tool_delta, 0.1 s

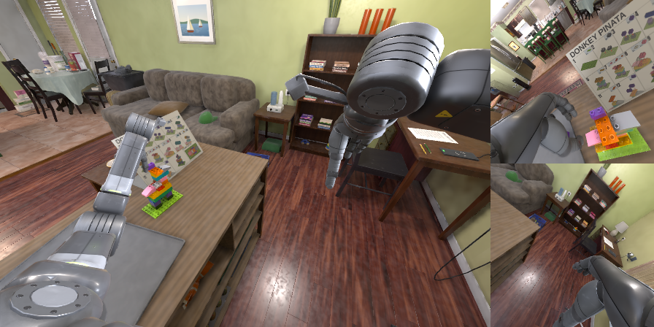R 187 235 314, 0 100 0, 43 0 90, 96, tips 15 -12 123, 21 106 124, 4 106 125, -13 107 122, -28 104 102. L -409 435 566, 0 100 1, 94 0 -35, 37, tips 15 -21 125, 23 -72 125, 7 -73 126, -10 -41 64, -22 -40 57. Base. Camera 662, 0 59 81, 100 0 0

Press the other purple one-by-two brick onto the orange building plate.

R500500500t500500500 L478503518500500483500t500500500i500500500m500500500r500500501l500500501 B500500500
